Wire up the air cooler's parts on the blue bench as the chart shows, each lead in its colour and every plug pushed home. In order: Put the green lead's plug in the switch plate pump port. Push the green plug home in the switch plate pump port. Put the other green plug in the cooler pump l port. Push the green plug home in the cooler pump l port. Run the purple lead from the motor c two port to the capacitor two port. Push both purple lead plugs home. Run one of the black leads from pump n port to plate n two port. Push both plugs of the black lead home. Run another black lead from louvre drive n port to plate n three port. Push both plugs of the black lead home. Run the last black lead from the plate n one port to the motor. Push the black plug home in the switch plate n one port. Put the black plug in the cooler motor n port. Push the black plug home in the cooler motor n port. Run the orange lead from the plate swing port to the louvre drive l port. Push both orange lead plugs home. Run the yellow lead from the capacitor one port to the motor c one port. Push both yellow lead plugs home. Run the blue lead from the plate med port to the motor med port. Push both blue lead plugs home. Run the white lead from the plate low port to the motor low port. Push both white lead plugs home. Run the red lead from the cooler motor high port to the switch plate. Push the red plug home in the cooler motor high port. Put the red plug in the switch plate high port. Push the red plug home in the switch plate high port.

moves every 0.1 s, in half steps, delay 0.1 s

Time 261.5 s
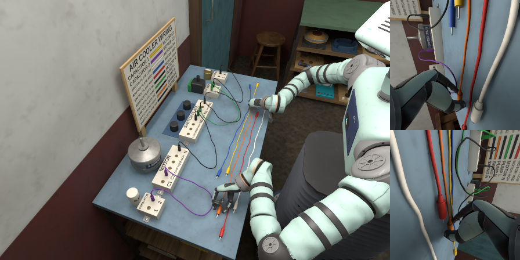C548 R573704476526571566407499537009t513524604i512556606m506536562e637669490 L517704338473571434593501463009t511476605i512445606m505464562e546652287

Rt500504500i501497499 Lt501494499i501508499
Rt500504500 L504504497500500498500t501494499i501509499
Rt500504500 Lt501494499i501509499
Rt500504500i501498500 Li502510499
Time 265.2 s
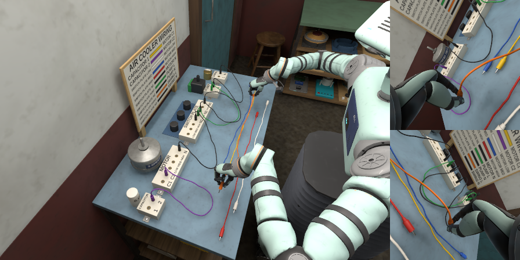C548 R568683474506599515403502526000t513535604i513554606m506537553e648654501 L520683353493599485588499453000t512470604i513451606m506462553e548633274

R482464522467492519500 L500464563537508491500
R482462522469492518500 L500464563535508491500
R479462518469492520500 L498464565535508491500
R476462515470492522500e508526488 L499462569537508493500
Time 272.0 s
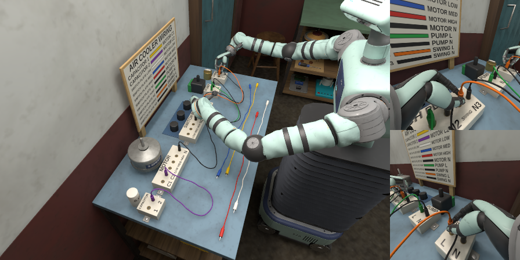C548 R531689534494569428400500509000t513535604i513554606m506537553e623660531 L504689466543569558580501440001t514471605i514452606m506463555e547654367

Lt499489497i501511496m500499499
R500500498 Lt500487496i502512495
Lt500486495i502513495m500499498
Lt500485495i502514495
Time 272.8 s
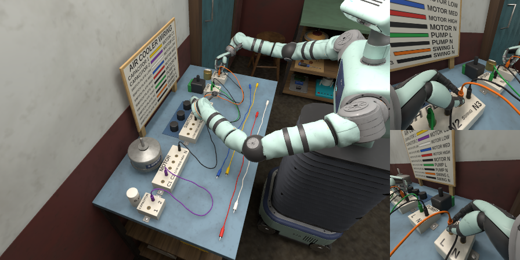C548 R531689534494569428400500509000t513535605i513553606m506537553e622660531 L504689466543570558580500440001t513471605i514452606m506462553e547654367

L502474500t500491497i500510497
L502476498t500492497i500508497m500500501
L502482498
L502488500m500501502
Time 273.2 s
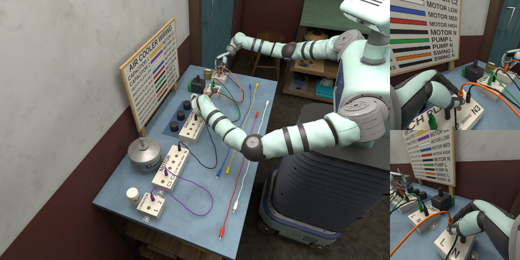C548 R531689534494569428400500509000t513535605i513553606m506537553e622660531 L504685466543570558580500440002t513471605i513452606m506462553e546651366

Lt501491498
hold
hold
L502504498500500498500
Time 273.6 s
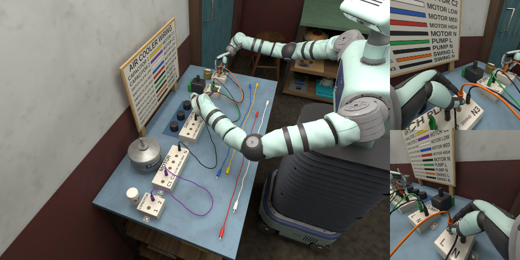C548 R531689534494569428400500509000t513535605i513553606m506537553e622660531 L504684466543570558580500440002t513471605i513452606m506463555e546651366

L500512500
L498514500500500498500
L500512500
L502510500
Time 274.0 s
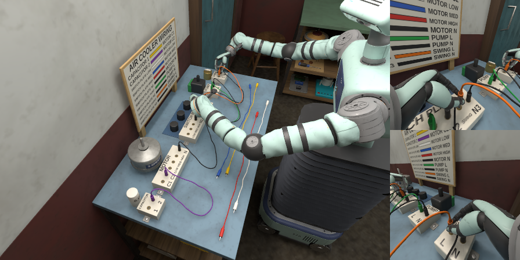C548 R531689534494569428400501509000t513535605i513553606m506537553e622660531 L504687466544569557580499440001t513471605i513452606m506463555e547652367

L502508498
L502506498
L502506498
hold
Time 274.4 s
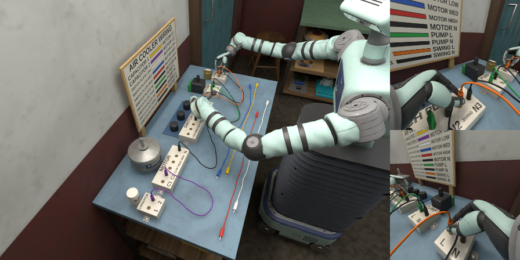C548 R531689534494569428400500509000t513535605i513553606m506537553e622660531 L504690466544569557580499440001t514471605i513452606m506463555e547654368

hold
Lt500490497i502510497
Lt500489496i502511496m500500499
Lt500487496i502513496
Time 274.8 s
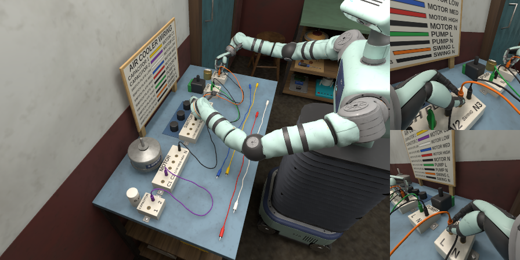C548 R531689534494569428400500509000t513535605i513553606m506537553e622660531 L504690466544569557580499440001t514471605i514452606m506463555e547654368

L502500500t500486495i502515495m500499498
L502502500t500484495i502516494
Li503516494
hold
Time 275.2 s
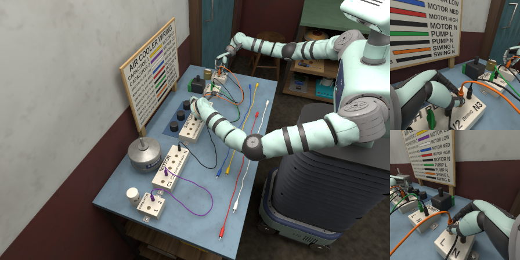C548 R531689534494569428400500509000t513535605i513553606m506537553e622660531 L504690466544569558580499440001t514471605i513452606m506462553e547654368

hold
R500500498
L500502498
R500502498
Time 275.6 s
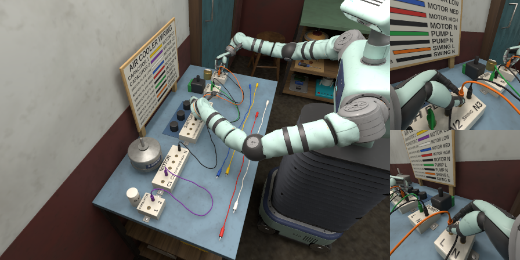C548 R531689534494569428400500509000t513535605i513553606m506537553e622660531 L504690466544569558580499440001t514471605i515452606m506462553e548654368

R500504500 L502502500
L502504500
R502504498
hold
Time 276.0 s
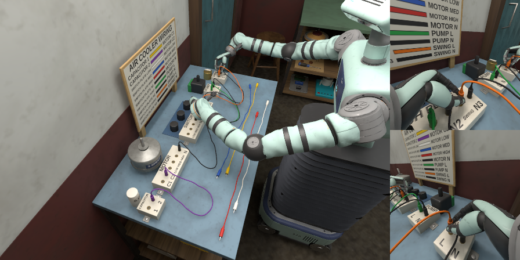C548 R531690534494569428400500509000t513535605i513553606m506537552e622659531 L504691466544569558580499440001t514471605i515452606m506462553e548654368

hold
R500504498 L500504502
hold
R500506498 L500504500
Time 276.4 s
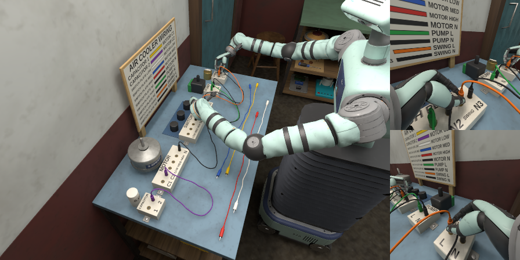C548 R531690534494569428400500509000t514535605i513553606m506537552e621659531 L503691466544569558580499440001t514471605i515452606m506462553e548655369

R502506498 L500502500
R502506498 L502504502
R502508500
hold
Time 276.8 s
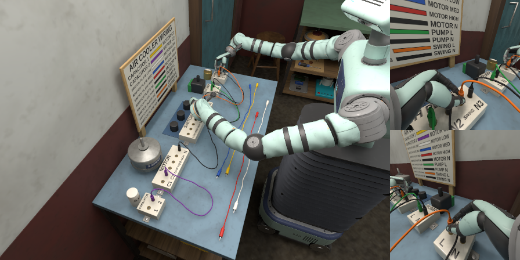C548 R531690534494570428400500509000t514535605i513553606m506537552e621659531 L504691466544569558580499440001t515471605i515452606m506462553e548655369

L500504500
hold
hold
Rt500513495 L502502502
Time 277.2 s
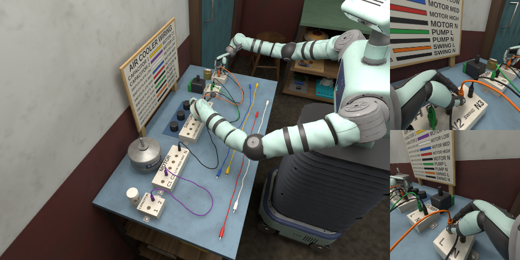C548 R531691534494570428400500509000t514535605i513553606m506537552e621659530 L503691466544569558580499440001t515471605i515452606m506462553e548655369

R502500498t499508497i501489497m499500503 L502500502t499489496i501511496m500501502
Rt499498499i500496499m499500506 L502498502t498498498i499501498m499502506
R502496500t499491500i500500499m499499507 L502494502t498504499i499495499m499500507
R500492498t499491500i500501500m500499507 L504488501t498505499i499494499m499499506
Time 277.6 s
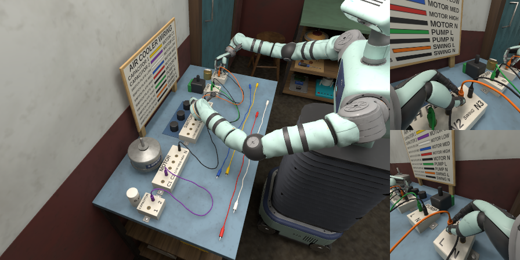C548 R531690534494570429400500509000t514532605i513553606m505537554e621660531 L503691466544569557580499440002t514472605i514451606m505464556e548655369

R499486494t499491500m500500506 L506480501t498504500i498494500m500500505
R498484490m500500506 L508476498500500502500t499503500i499496500
R498484490500498502500t500498500m500501505 L507478497t499501500i499499500m500500501
R499486494t500501500m500501505 L506486497m500500501
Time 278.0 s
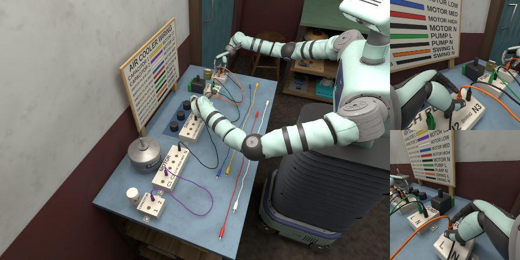C548 R530688534494569428400501509010t513523605i513554606m505536561e622659531 L504688467543570557580499440009t513476604i513446605m505463562e547653367

Rm500501502 Lt500499500
hold
R504498497m500500499
hold
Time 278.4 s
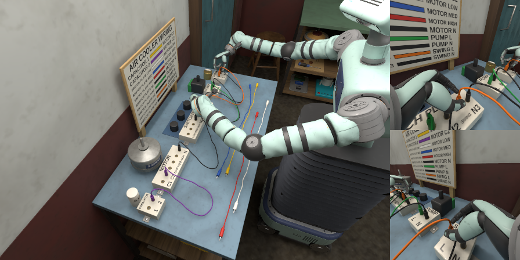C548 R530688533494570428400500508009t513524605i513554606m505537563e621659531 L504687467543569557580499440009t512476604i513446605m505463563e547653367

Rt500503500i500496500 Lt500498500i500502500
R504494497t500506500i500494500 L502496500t500495500i500504500
Ri501493500 L502496500500500502500
Rt500505500i501493500 Lt500496500i500505500
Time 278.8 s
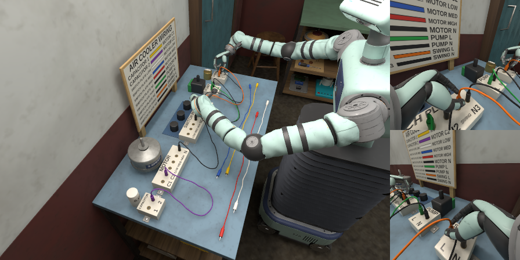C548 R530687533494570428400500508002t513528605i513549606m505537563e622659531 L504687467543570558580500440004t513472604i513449605m505463563e547653367

R504496497t500505500i501494500 Lt500496500i500505500
Rt500504499i501495498m500500499 Lt500496500i501505500
Rt500508497i501492496m500500497 Lt500496500i501505500
Ri501492496 Lt500499499i500502499m500500499
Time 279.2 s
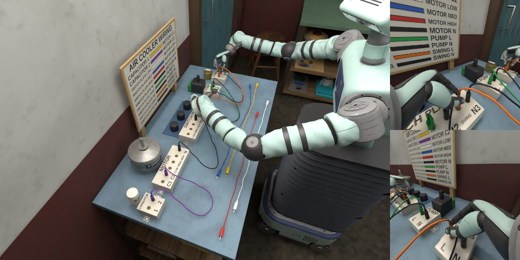C548 R530687533494570428400500508000t513530605i514547606m505537562e622659531 L504687467543570558580500440000t513469605i513452606m505463563e547653367

R502498498t501510497i501490497m500500497 Lt501495498i501506498m500500498
R500504498t501508498i501492498m500500497 L502504498t501492497i501508497m500500497
R500512498t501506499i501494499 L502512498t501491497
R500518498t501507498i501493498m500500497 L502518500t500491497i501508497m500500497
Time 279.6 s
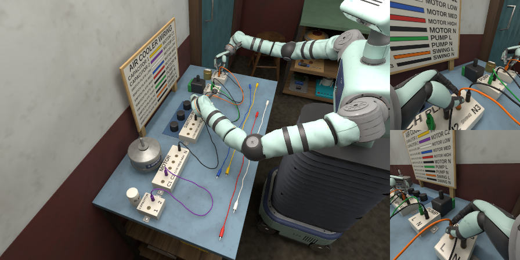C548 R530688533494569428400499508000t513530605i514546606m505537558e621659531 L504688467543570558580501440000t514469604i514454605m505463560e547653367

R500524500t500509497i501492497 L500522500t500490497i502509497
R500524500t499510497i501491497m500500497 L498524500i502510496m500500497
R500524500t499511496i501489496 L498522500
Rt500512496i502488496m500500498 L500514500m500500497
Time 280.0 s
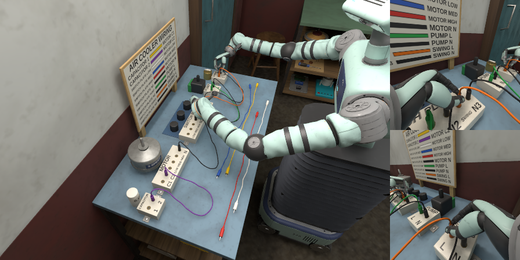C548 R530689533493569428400499508000t514531605i514546606m505537555e620659530 L504690467543569558580501440000t515469604i515454605m505463558e548654369

Ri502488495m500501498
hold
L500514502t498490496m500500498
hold
R504518499
R506520499 Lm500499498
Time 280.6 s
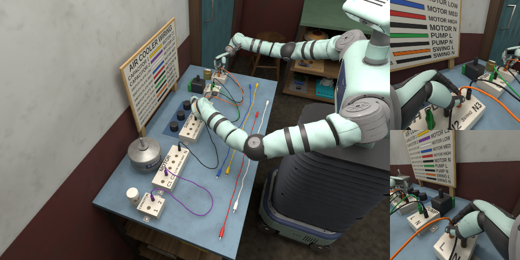C548 R529689533493569428400499509000t515531605i514545605m505538553e619658530 L504690467543569558580501440000t516469604i515454605m505463554e548655369

R504522499
hold
R502524500
R500524500
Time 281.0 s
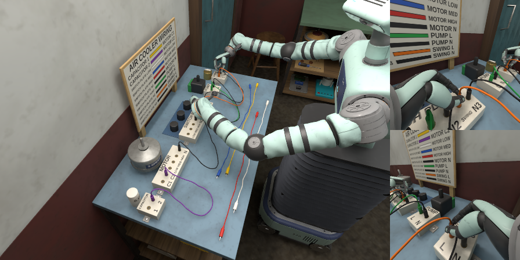C548 R529689533493569428400498509000t515531605i514545605m505538553e619659529 L504690467543569558580501440000t516469604i515454605m505462553e548655369

R502524502
R506524501
hold
hold
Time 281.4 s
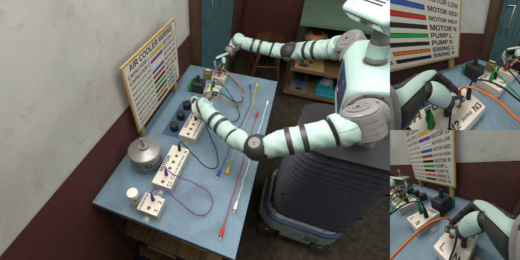C548 R529690533493569428400498509000t516531605i514545605m505538553e619659529 L504690467543569558580501440000t516469604i515454605m505462553e548655369

R506520501i502489496 L500510500t498490497
R506514501t498507497i501494498m500500501 L500508500t498494498i500505498m500501502
R504508501t497498499i499504500m500499506 L502504502t497503500i499496500m500502506
R504500501t497492500i498510500 L502498500t497508500i498490500m500501506
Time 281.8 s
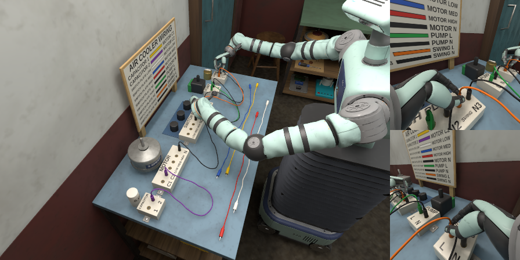C548 R529689533493569428400499508000t515530604i514546606m505538555e620659530 L504689467543569558580501440000t515469604i515454605m505463555e548654369

R507492503t497491500i498511500m500500505 L500492498t497509500i498489500
R507482505t497491500i499511499m500501503 L501480494t497509500i498490500m500500502
R510464508t498493500i500505500m500500502 L501464484i499496500m500500502e491476485
R516452509504500499500t499497500i500501500 L501454473498500500500t500502500e488470478
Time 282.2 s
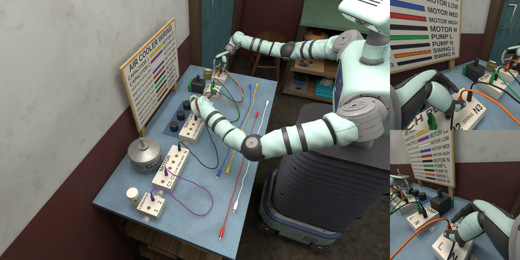C548 R530687535494570428400500508013t513522604i513557605m506538560e621659531 L503687466543570557580500440012t512478604i513443605m505464559e547653367

R524448506509502496500t500501500m500500501 L505448462491498504500t500499500m500500502
R528448499517504495500m500500501 L511448453483498509500i500501500m500500502
R535446491525504493500 L515448442476496513500
R541450482531504490500 L522450435472494514500m500500502
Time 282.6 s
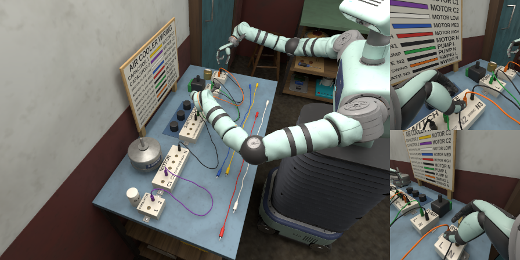C548 R535676536495577436401502511013t512521604i513557605m506537561e627656536 L505677457538577552581499442013t512478604i513443605m505464561e544644358

R547462479532504488500m500499501 L527460428470494514500
R548474476532506488500 L527472421468496514500
R552488476530506488500 L526488415466496515500
R556500475530504488500 L528500411466494515500
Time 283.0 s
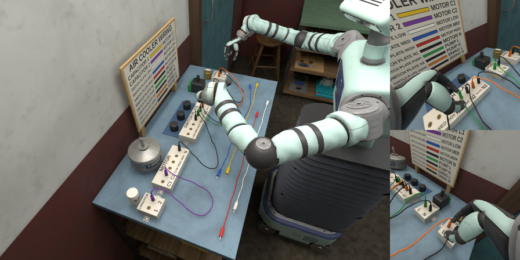C548 R545670532499591458402506517012t512522604i513557605m506536562e638650544 L510670441526590534584496446012t512478604i513443605m505464563e544630344

R557506477532504488500e535484512 L531506408468494514500
R556508475532504488500 L531508408466494515500
R558508474532504488500 L531508408466494515500
R559508476532504488500 L531508408466494515500
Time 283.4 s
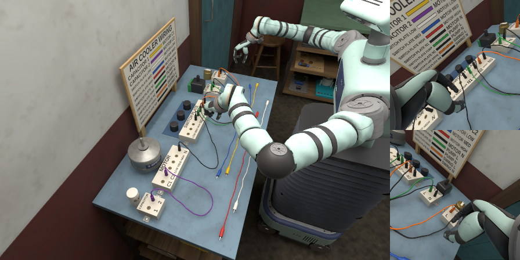C548 R558672528505598481403510522012t512522604i513557605m506536562e648645547 L516672420514598512588494452012t512478604i513443605m505464563e548622332

R557508477534506487500 L530508411466494515500
R554510475534506487500 L530510411466494515500
R553514478530504488500 L528516413468494514500
R549520478528504488500 L525522420472496514500
